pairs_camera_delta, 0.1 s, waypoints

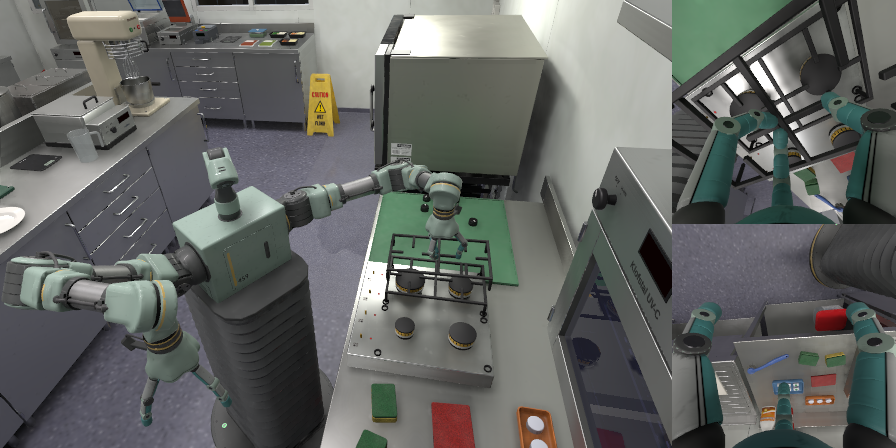R -284 318 812, 5 80 60, 73 -44 53, 142, tips 0 -82 147, 71 41 147, -71 41 147. L 319 92 1302, 8 80 60, 98 6 -21, 40, tips 0 54 146, 10 -11 142, -10 -11 142. Base. Camera 1080, -5 -80 -60

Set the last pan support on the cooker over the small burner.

R: position x=-1 y=+0 z=+0 rotation rx=+0.0 ry=+0.1 rz=-0.1 | L: position x=-12 y=+28 z=-45 rotation rx=+0.0 ry=+0.3 rz=+0.3 grip=-14 thumb thumb_x=+0 thumb_y=-47 thumb_z=-15 index index_x=-12 index_y=+29 index_z=-17 middle middle_x=+13 middle_y=+29 middle_z=-18 | base forward=+0 left=+0 turn_left=+0.0
